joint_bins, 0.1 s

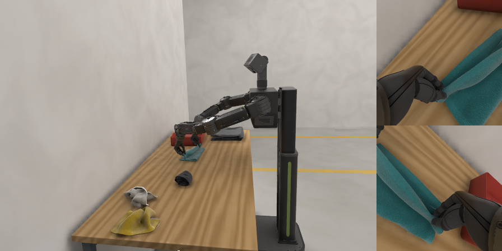R joints 76 43 -99 91 64 -64 65, 531 -192 47, -37 5 -93, 92 -13 -37, 0, tips 13 31 105, 19 43 106, 3 42 105, -11 39 102, -24 40 92. L joints 69 11 -81 52 73 -68 28, 594 27 52, -46 -2 -89, -85 28 44, 0, tips 13 -33 106, 19 -45 106, 4 -43 107, -10 -39 102, -23 -40 92. Torso joints 748. Base. Camera 162 1840 676, 20 -95 -22, -98 -20 -6

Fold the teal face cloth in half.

127 125 129 120 133 128 122 0 128 128 128 128 128 128 128 128 128 128 128 128 128 128 128 128 121 129 112 131 128 118 0 128 128 128 128 128 128 128 128 128 128 128 128 128 128 128 128 128 128 128
